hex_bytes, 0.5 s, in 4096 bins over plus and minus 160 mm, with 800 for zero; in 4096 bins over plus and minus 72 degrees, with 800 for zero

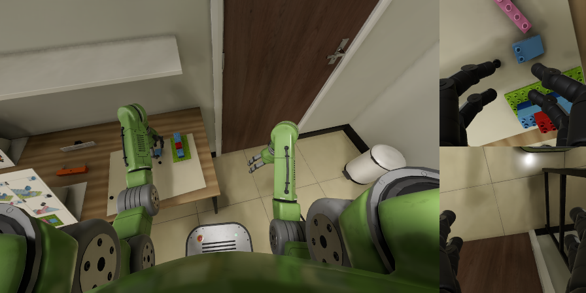R 214 682 307, 0 100 0, -100 0 -9, 126, tips 18 -74 147, 18 74 147, -18 74 147, -18 -74 147. L -316 693 397, 0 100 0, 18 0 98, 40, tips 18 28 146, 18 -28 147, -18 -28 146, -18 28 146. Base. Camera 784, 0 86 52, 100 0 0

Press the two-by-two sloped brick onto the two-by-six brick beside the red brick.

800800800800800800000800800800800800800800800800800800800B556BA8957FF7FC263ACA800800800800800800800800800800800800800800800
